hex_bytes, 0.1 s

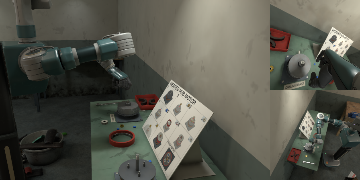R -74 411 1215, 0 100 0, 94 0 -35, 23, tips 16 20 106, 17 74 108, 6 44 74, -10 41 66, -21 39 60. Base. Camera 585, 0 32 95, 100 -1 0

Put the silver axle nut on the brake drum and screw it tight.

7E17E97C8800800800B51800800800800800800800800800800800800800800800800800800
